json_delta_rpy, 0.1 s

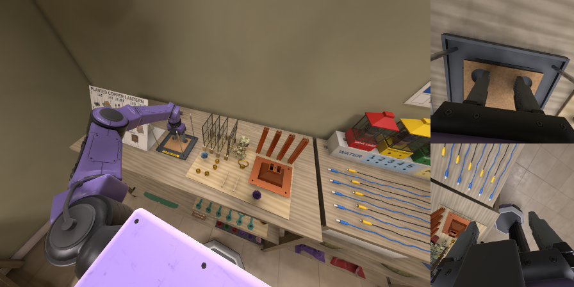R 460 -480 400, 0 0 -100, -71 -71 0, 94. L 558 495 27, 0 0 -100, 10 -100 0, 44. Base. Head 26 50. Camera 119 34 693, 58 28 -77, 44 -90 0

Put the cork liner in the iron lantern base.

{"left": {"position": {"x": 0.5, "y": -0.7, "z": 0.8}, "grip": 0.69}}
